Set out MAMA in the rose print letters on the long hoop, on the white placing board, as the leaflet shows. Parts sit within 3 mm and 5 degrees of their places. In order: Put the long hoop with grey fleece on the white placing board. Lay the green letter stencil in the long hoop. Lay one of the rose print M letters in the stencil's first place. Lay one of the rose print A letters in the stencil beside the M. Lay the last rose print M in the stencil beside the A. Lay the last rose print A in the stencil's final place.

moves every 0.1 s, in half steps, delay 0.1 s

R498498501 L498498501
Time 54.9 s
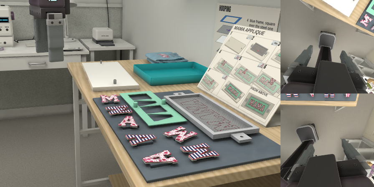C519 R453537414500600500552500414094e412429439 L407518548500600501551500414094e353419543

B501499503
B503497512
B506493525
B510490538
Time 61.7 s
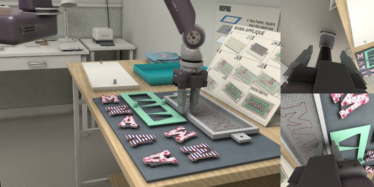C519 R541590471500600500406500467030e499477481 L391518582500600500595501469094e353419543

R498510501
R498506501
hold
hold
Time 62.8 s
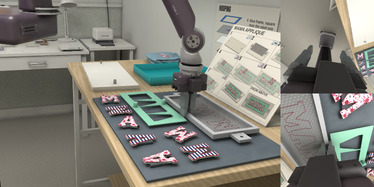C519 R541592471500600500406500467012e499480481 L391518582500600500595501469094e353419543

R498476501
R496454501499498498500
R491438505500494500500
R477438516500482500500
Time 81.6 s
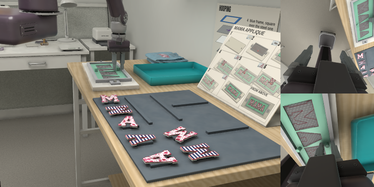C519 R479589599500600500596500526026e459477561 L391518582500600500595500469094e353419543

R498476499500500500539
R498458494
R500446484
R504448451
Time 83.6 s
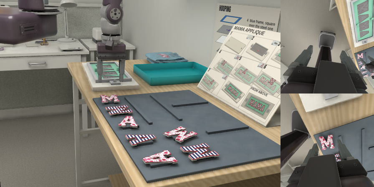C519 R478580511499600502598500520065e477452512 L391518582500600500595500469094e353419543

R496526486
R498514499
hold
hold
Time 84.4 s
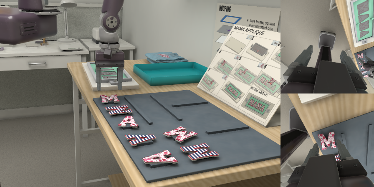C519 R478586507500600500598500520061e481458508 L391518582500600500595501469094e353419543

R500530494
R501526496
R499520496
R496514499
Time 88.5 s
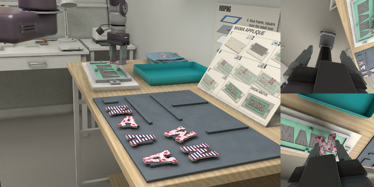C519 R479578583500600499568499427055e463458556 L391518582500600500595501469094e353419543

R452500591502540499500
R449500588502540501500
R449502588502538501500
R450508586502534499500
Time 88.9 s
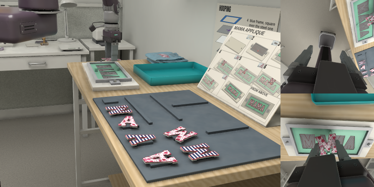C519 R470578602500600499545499411055e454464564 L391518582500600500595501469094e353419543

R452516583502530499500
R463530564502522501500
R475542538502512501500
R488540516
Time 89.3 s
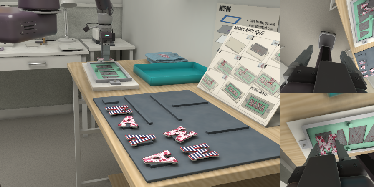C519 R462583617500600499527499404055e447475570 L391518582500600500595500469094e353419543

R495530503
R499516498
hold
hold
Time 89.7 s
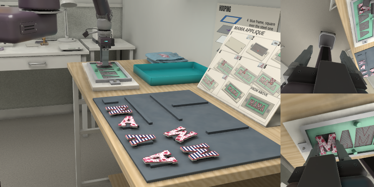C519 R461588619500600500526500403055e447481572 L391518582500600500595500469094e353419543

hold
R497500497502500499500
R495504497
R496506499
R498506499
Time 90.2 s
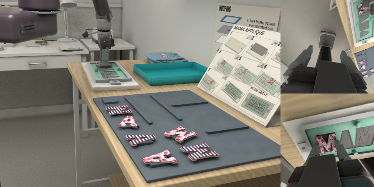C519 R461589618500600501526501403055e447481572 L391518582500600500595500469094e353419543

R499506498
R499508498
hold
hold
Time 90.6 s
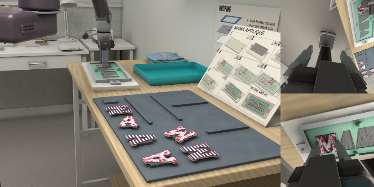C519 R461591618500600501526501404055e447483572 L391518582500600500595500469094e353419543

hold
R499500498500500500507
hold
hold
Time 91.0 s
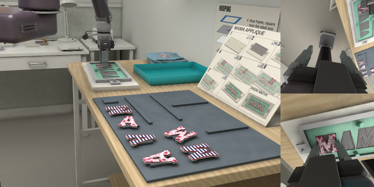C519 R461591618500600501526501404062e447483572 L391518582500600500595500469094e353419543

hold
R499494498
R499486498
R498470499500500500520
R498452499
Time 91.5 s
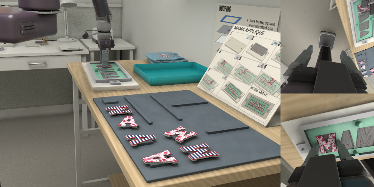C519 R461590618500600501526501404065e447482572 L391518582500600500595500469094e353419543

R504442482
R509442450
R516454419500502500500
R521472399500506500500
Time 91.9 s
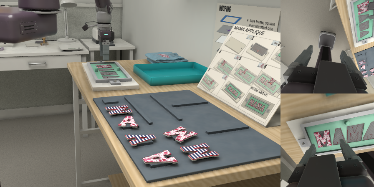C519 R462579612500600501526501404082e447471569 L391518582500600500595500469094e353419543

R525490390498506501500
R525496386498506501500
R525498386498506501500
R524498386498506499500
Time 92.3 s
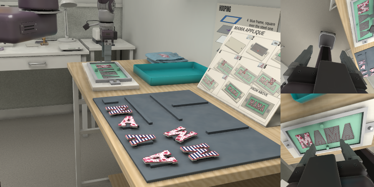C519 R467576590500600502522502402082e453458562 L391518582500600500595500469094e353419543

R524500386498506499500
R524500386498506501500
R520498397498506501500
R517498415498506501500
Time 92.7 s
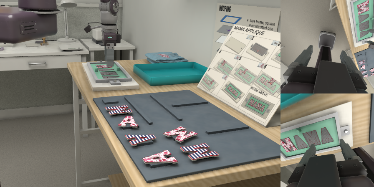C519 R472577567500600501518501402082e461452554 L391518582500600500595500469094e353419543

R513500430
R514500436498504501500
R514500428498504501500
R515500417500506500500
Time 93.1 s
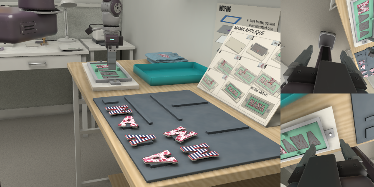C519 R475577553500600500515500401082e468450547 L391518582500600500595500469094e353419543

R515500409500506500500
R519500400500506500500
R521498393500506500500
R522498389498506501500
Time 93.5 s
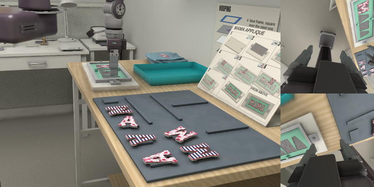C519 R479577534500600501511501401082e478450536 L391518582500600500595500469094e353419543

R522500389498506499500
R523500391498506499500
R523498391498506499500
R524498388498508499500
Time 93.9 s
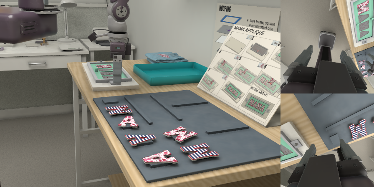C519 R484577511499600501507501400082e488450515 L391518582500600500595500469094e353419543

R524498388498508499500
R525498390498506499500
R525498390498506499500
R525500390498506501500
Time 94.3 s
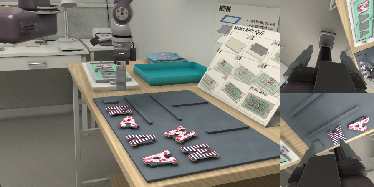C519 R489577488500600501502501400082e490450490 L391518582500600500595500469094e353419543

R525502390498506501500
R525506392498506499500
R524512403
R521524424
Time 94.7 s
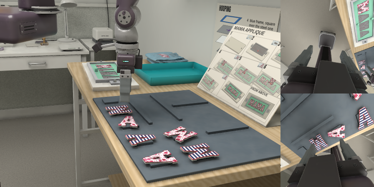C519 R493578465500600500498500400082e487451470 L391518582500600500595500469094e353419543

R517532448500502500500
R509530473
R504520491
Re487514506
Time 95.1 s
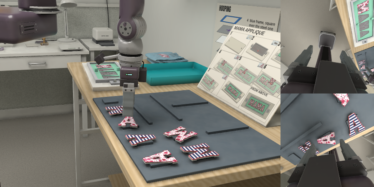C519 R496585456499600500497500400082e487458461 L391518582500600500595500469094e353419543

Re486506508
Re484504508
Re484504508
R500500500
Re484504508
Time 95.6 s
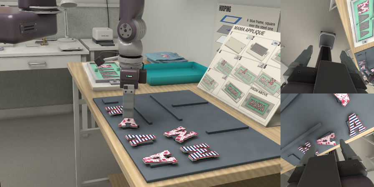C519 R496585456500600500497500400082e487459461 L391518582500600500595500469094e353419543

Re484504508
Re484504508
Re484504508
R499498502
Re484502510
Re484502508
Re484502508
Re484502508
Re484502508
Re484502508
Re484502508
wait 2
R497504503500500500497
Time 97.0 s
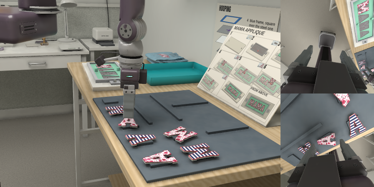C519 R496585456500600500497500400082e488459461 L391518582500600500595501469094e353419543

R495512505500500500496
R495522505
R497528505499500498500
R497526503
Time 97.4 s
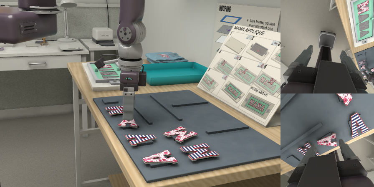C519 R496588457500600500497500400078e489461461 L391518582500600500595500469094e353419543

R499520502
R498514501
R498510501
hold
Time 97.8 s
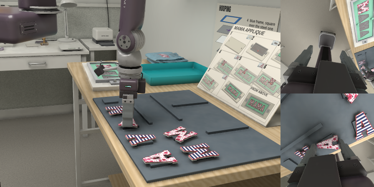C519 R496593457500600500497500400078e490466461 L391518582500600500595501469094e353419543

R498500501
R498500501500500500497
R498500501500500500496
R498498501
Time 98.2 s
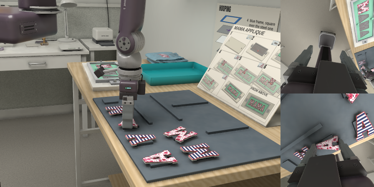C519 R496594457500600500497500400075e491467460 L391518582500600500595501469094e353419543

R498498501500500500497
hold
hold
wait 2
R498488501
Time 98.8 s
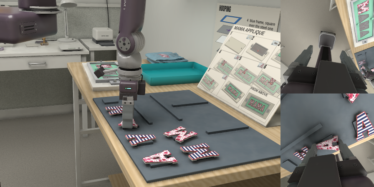C519 R496594457500600500497500400072e491467460 L391518582500600500595501469094e353419543

R498476501
R499458502
R498446509500502500500
R491440536500506500500
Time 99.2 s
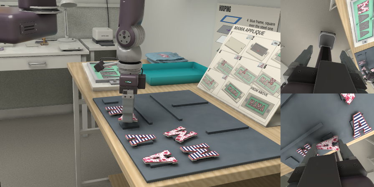C519 R496588457500600500497500400072e489463461 L391518582500600500595501469094e353419543

R483446567500512500500
R477466593500518500500
R474484604500524500500
R473494609501528502500
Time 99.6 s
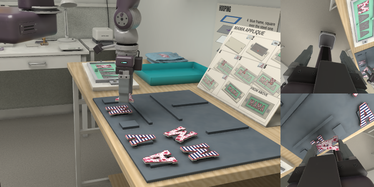C519 R493579472501600499487499401072e488452472 L391518582500600501595501469094e353419543

R473498609501530502500
R473500609502530499500
R471500609502530499500
R473498609502530499500
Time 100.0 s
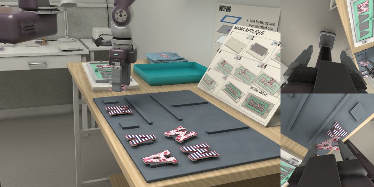C519 R488579494500600499467499406072e491452493 L391518582499600501595501469094e353419543

R471498609502530501500
R473498609502528499500
R473500609502528499500
R473500609502530501500
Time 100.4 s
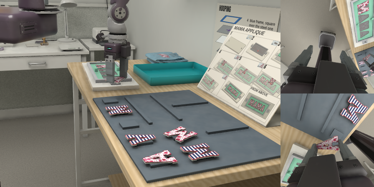C519 R483579517500600498448499415072e488452517 L391518582499600500595501469094e353419543

R473500609504530501500
R474500606502530499500
R474500606502530499500
R474498606502530499500
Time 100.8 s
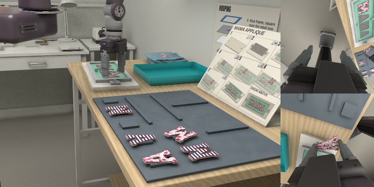C519 R478579540500600499430499428072e477452537 L391518582499600500595501469094e353419543

R475498608502528499500e441508551 Le500498500
R475498608502528499500
R476498612502528499500
R474498612502530499500
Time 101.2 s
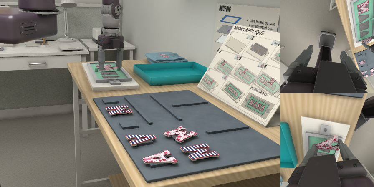C519 R473579562500600500417500444072e465453549 L391518582500600500595501469094e353419543

R474500611502530499500
R473500609502530499500
R473502609502528499500
R474510604502524499500
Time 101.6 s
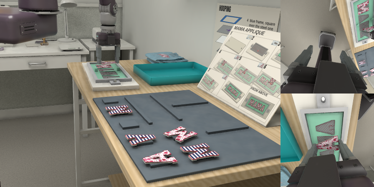C519 R468579585500600499407500463072e456457559 L391518582500600500595501469094e353419543

R476520595502518499500
R483532567502510501500
R489540538502504501500
R496536516
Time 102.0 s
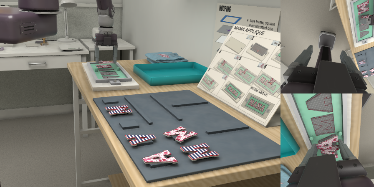C519 R465584602500600499404500473072e451467566 L391518582500600500595500469094e353419543

R497526505502502499500
R498514499
hold
hold
